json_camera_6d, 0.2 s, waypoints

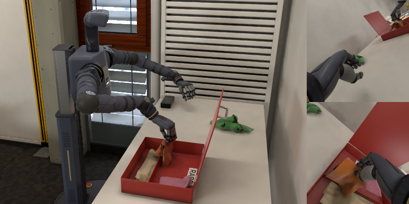R 72 180 1738, 10 93 35, 96 0 -27, 0, tips 15 43 124, 21 56 126, 4 54 125, -13 48 122, -27 50 110. L 217 -24 2300, 22 95 -20, -47 29 84, 18, tips 15 -30 124, 21 -63 125, 4 -63 125, -12 -64 121, -28 -66 109. Base. Camera 1747, 0 -93 -38
{"right": {"position": [0.072, 0.180, 1.738], "rotation": [0.248, -0.364, 0.898, 0.963, -0.004, -0.268], "gripper": 0.000, "thumb": [0.015, 0.043, 0.124], "index": [0.021, 0.056, 0.126], "middle": [0.004, 0.054, 0.125], "ring": [-0.013, 0.048, 0.122], "little": [-0.027, 0.050, 0.110]}, "left": {"position": [0.217, -0.024, 2.300], "rotation": [-0.856, 0.092, -0.510, -0.467, 0.286, 0.836], "gripper": 0.018, "thumb": [0.015, -0.030, 0.124], "index": [0.021, -0.063, 0.125], "middle": [0.004, -0.063, 0.125], "ring": [-0.012, -0.064, 0.121], "little": [-0.028, -0.066, 0.109]}, "base": [0.000, 0.000, 0.000]}

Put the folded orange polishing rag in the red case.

{"right": {"position": [0.084, 0.188, 1.738], "rotation": [0.249, -0.365, 0.897, 0.963, -0.007, -0.270], "gripper": 0.000, "thumb": [0.018, 0.067, 0.112], "index": [0.020, 0.040, 0.119], "middle": [0.004, 0.047, 0.122], "ring": [-0.013, 0.048, 0.122], "little": [-0.027, 0.050, 0.110]}, "left": {"position": [0.217, -0.024, 2.301], "rotation": [-0.857, 0.091, -0.508, -0.466, 0.287, 0.837], "gripper": 0.018, "thumb": [0.015, -0.030, 0.124], "index": [0.021, -0.063, 0.125], "middle": [0.004, -0.063, 0.125], "ring": [-0.012, -0.064, 0.121], "little": [-0.028, -0.066, 0.109]}, "base": [0.000, 0.000, 0.000]}
